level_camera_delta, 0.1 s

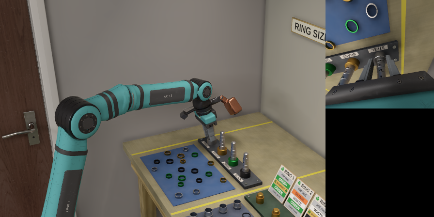R 154 951 1730, 19 98 8, -36 0 93, 36. Camera 999, -2 43 90, 100 4 0

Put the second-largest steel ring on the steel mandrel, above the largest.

R458494468500500500500
